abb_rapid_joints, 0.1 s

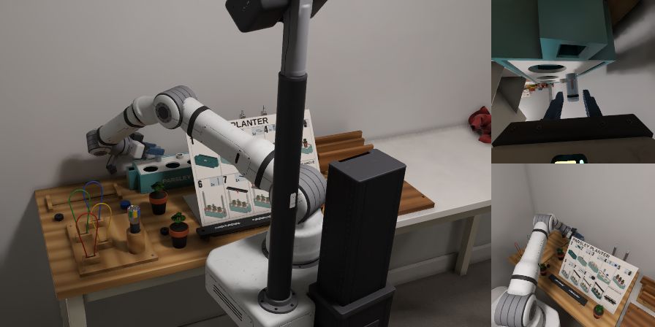R joints -21 67 61 -64 85 -51, 744 54 114, 15 -91 -39, 99 16 1, 38. Torso joints 554. Base. Camera -875 784 984, 74 -50 -46, -55 -84 3
MoveAbsJ [-21.5,66.8,60.8,-64.4,85.1,-50.6], vmax, fine, tool0;
g_MoveTo 37.7;
Set_torso [554.4];
Set_base [0.0,0.0,0.0];

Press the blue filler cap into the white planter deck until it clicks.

MoveAbsJ [-21.5,66.6,60.8,-64.3,85.0,-50.7], vmax, fine, tool0;
